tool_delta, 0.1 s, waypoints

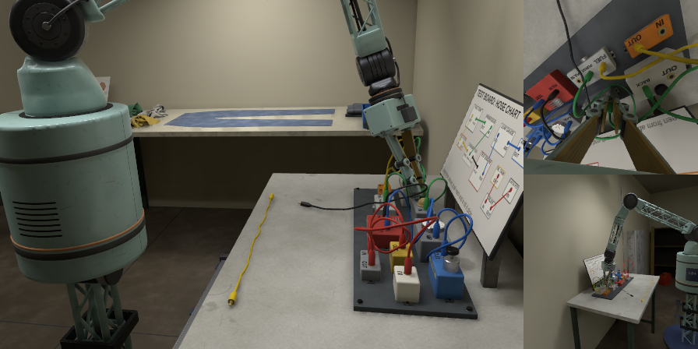R 388 422 1117, 27 91 -33, 78 -1 63, 12. Base. Camera 501, -2 31 95, 100 5 0

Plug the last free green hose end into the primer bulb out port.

R500500500500502500511 B500500500
